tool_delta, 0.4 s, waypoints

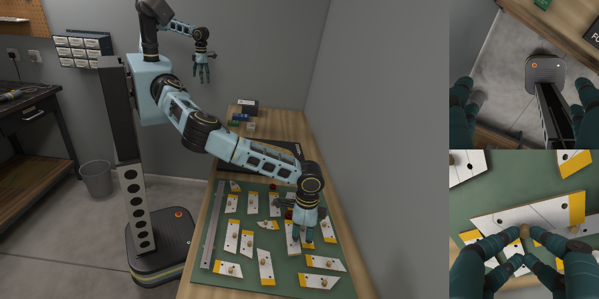R 265 599 472, 13 99 -5, 36 0 93, 9, tips 19 -12 132, 19 13 132, -19 5 131, -19 -8 130. L -113 385 1346, 0 100 0, 40 0 -91, 112, tips 19 66 131, 19 -66 131, -19 -66 131, -19 66 131. Base. Camera 678, 3 54 84, 100 -5 0

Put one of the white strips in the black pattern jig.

R522543473496500474491t500505499i500493498m500496498r500504498 L500500500 B500500500
